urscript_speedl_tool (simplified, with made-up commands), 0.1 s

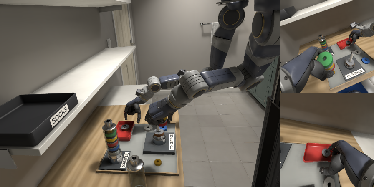R -102 540 896, -17 95 -28, -85 1 53, 44, tips 15 6 124, 15 87 125, 6 43 74, -10 40 64, -21 39 59. L 40 400 633, 5 93 37, 99 0 -14, 41, tips 15 -17 124, 23 -73 125, 6 -74 125, -10 -43 56, -22 -42 51. Base. Camera 632, -4 40 92, 99 10 0

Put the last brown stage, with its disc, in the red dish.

right: speedl(in_tool([0.019, -0.216, -0.040, 0.16, 0.12, -0.52]), a=5)
right: rq_move(136)
right: set_thumb([0.000, 0.000, 0.000])
right: set_index([0.000, 0.000, 0.000])
right: set_middle([0.000, 0.000, 0.000])
right: set_ring([0.000, 0.000, 0.013])
right: set_little([0.000, 0.000, 0.000])
left: speedl(in_tool([0.000, 0.000, 0.000, 0.00, 0.00, 0.00]), a=5)
left: rq_move(186)
left: set_thumb([0.000, 0.000, 0.000])
left: set_index([0.000, 0.000, 0.000])
left: set_middle([0.000, 0.000, 0.000])
left: set_ring([0.000, 0.000, 0.000])
left: set_little([0.000, 0.000, 0.000])
set_base([0.000, 0.000, 0.00])
